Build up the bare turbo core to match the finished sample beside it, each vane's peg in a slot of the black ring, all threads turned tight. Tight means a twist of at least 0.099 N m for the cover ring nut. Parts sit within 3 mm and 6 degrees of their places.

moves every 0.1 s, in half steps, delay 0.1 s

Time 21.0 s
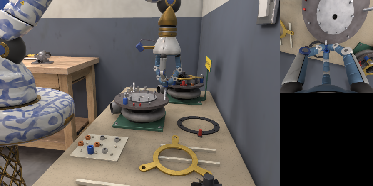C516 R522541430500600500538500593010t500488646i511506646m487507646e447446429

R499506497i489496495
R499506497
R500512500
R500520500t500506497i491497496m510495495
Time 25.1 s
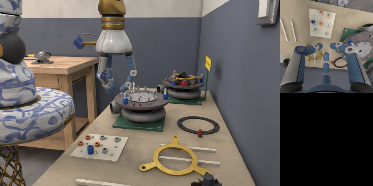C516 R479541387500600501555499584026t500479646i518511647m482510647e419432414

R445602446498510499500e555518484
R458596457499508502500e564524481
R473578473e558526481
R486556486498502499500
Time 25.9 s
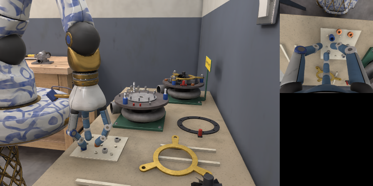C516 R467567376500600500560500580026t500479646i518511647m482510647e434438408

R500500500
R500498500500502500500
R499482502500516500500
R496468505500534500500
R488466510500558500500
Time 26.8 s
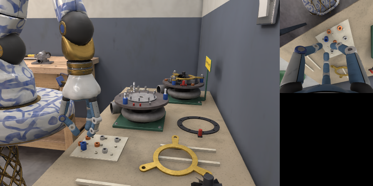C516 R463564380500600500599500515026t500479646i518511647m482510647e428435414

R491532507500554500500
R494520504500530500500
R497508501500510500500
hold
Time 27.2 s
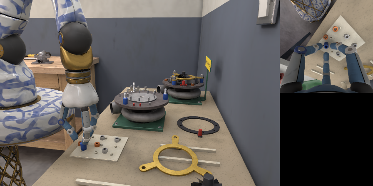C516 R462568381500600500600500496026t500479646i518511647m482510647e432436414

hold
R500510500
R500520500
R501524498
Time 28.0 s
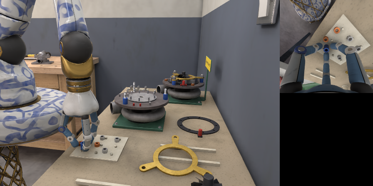C516 R461572381500600500600500497026t500479646i518511647m482510647e437439412

hold
Rt500504500i496497500m504498500
hold
Rt500504500i495497500m505498500
Rt500504500i495497500m505497500
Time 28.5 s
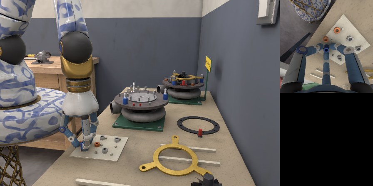C516 R462572381500600500600500497017t500484646i514508647m486508647e437439412

Rt500504500i495497500m505497500
Rt500504501i495497500m505497500
Rt500501499i497498498m503498498
Rt500504497i493496495m507496495
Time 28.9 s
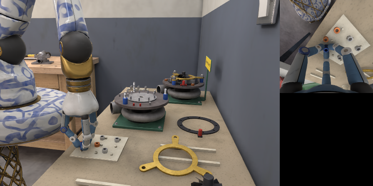C516 R462572381500600500600500497012t500485647i512506648m488507648e437439412

Rt500508495i489494493m511494493
hold
R500494500i489495494
R500488500e494496511
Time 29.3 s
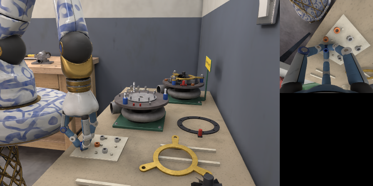C516 R462572381500600500600500497011t500486646i511505646m488507646e436438412

R504474508
R511456523500502500500m510494494
R520440545500506500500
R532432571500510500500
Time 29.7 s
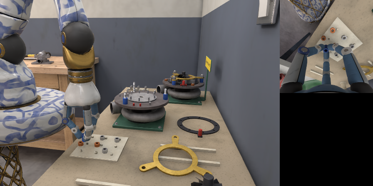C516 R465562387500600500600500494011t500486646i511505646m488506646e429435417

R541432592500514500500
R545436604499516502500
R550438609501516503500
R551442612502518501500
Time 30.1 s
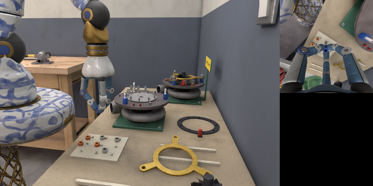C516 R475549409500600500599500483011t500486646i511505646m488506646e417431422

R550448614502518501500
R551452616500518500500
R553458619500516500500
R553466619503516499500e522512551
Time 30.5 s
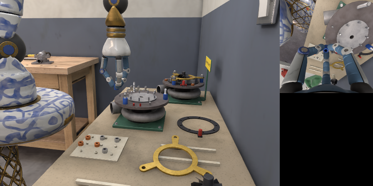C516 R484540430500600499596500472011t500486646i511505646m488506646e417432428

R551478612503516499500
R546492602503514499500
R534510576502510501500
R523526549
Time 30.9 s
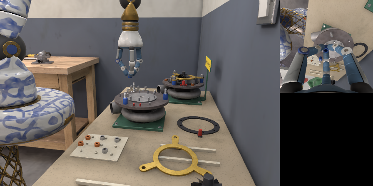C516 R494538452499600499593500463011t500486646i511505646m488506646e423435439

R511528523
R504516506
hold
hold
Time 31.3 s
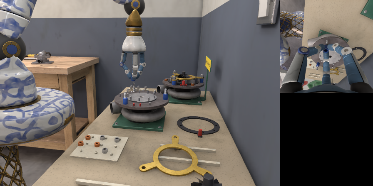C516 R495541453500600500593500463011t500486646i511505646m488506646e426437442

R500500500
R502500501
R504502499
R504504499
R503506499
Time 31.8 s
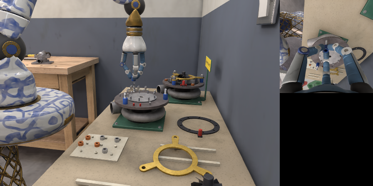C516 R495542453499600500593501463011t500486646i511505646m488506646e426438442

R500510500
R500516500
R500522500
R500524500
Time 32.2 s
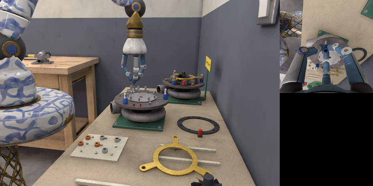C516 R495544453499600500593500463011t500486646i511505646m488506646e428439443

R500524500t500508496i489496494m510493494
R500524500
R501524498
R500524500
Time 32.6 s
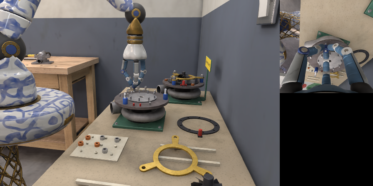C516 R495550454499600500593501463011t500486646i510506646m488506646e430440445

R500518500
R498510499i491496495
hold
R500500500
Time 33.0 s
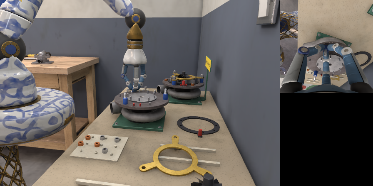C516 R495553453499600500593501463011t500486646i510506646m488506646e431441446

hold
Rt500504499i495498498m505497498
Rt500501500i500500501m501500500
Rt500499500i501501500m499500500
Rt500498500i501501500m499501500
Rt500498499i502501499m498501499
Rt500497499i502501499m498501499
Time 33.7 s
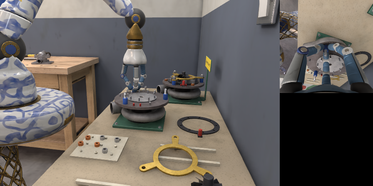C516 R495553454500600500593500463015t500484646i512507646m486507647e431441446

Rt500497500i503501500m497501500
Ri504502500m497502500
R500488500i503502501
R500466500
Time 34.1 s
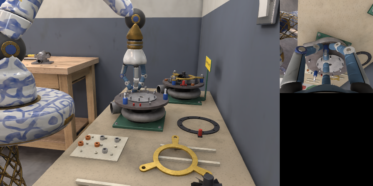C516 R495552453499600500593500463022t500481646i516509646m483509646e431441446

R497438497500506500500t500499501
R495414492500514500500i501501500m500501501
R490404481500522500500
R482406468500528500500
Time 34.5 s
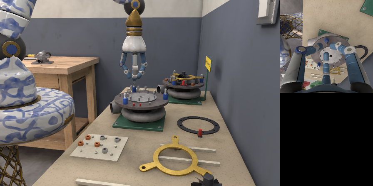C516 R494536452500600500589500455024t500480647i517510647m482510647e423436439

R473426452499534502500
R464458436499534502500
R455496420497534501500
R447526406497538501500
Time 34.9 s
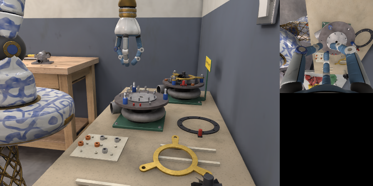C516 R487527439500600500576500435024t500480647i517510647m483510647e413431428

R445552404500542500500
R448568409500542500500
R449578411499544502500
R450584414497544501500
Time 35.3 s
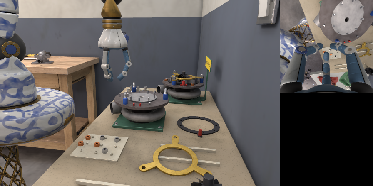C516 R475542418500600501549501413024t500480647i517510647m483510647e410430421

R453588417497544501500e535508521
R456590422498542499500e557514531
R460586428498538499500
R464580436498532499500
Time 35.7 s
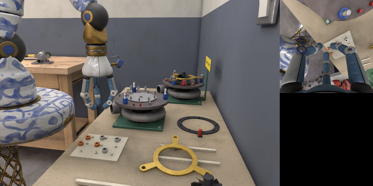C516 R467558403500600501525501403024t500480647i517510647m483510647e421432426

R470566449500524500500
R478550462
R487530476
R495514490498500499500
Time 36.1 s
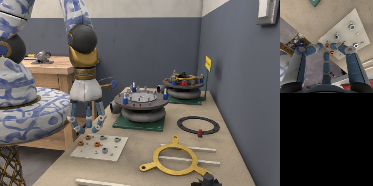C516 R461570395500600501514501401024t500480647i517510647m483510647e433436423

hold
hold
hold
R500508500
R499516502
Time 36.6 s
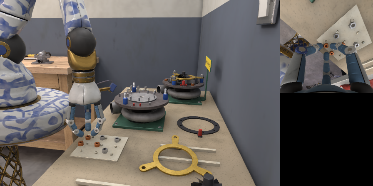C516 R461570395500600500514500401024t500480647i517510647m483510647e433437423

R500520500
R500516500
R500510500
hold
